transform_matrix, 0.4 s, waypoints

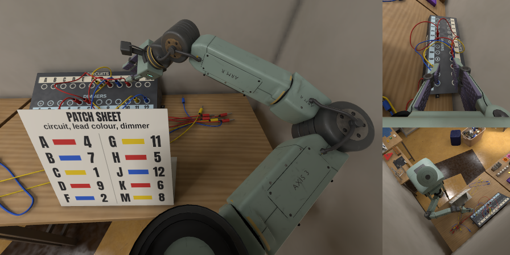R 713 184 1075, 45 72 -52, 79 -5 62, 28. Base. Head -2 47. Camera 235 -3 1312, 68 -2 -73, -3 -100 0
matrix: -0.418 0.787 0.455 0.713 0.690 -0.051 0.722 0.184 0.591 0.615 -0.522 1.075; gripper: 0.028
base: 0.000 0.000 0.000
head: -0.034 0.820

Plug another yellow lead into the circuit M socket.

matrix: -0.587 0.669 0.456 0.721 0.771 0.288 0.568 0.114 0.249 0.685 -0.685 1.055
base: -0.001 0.000 0.000
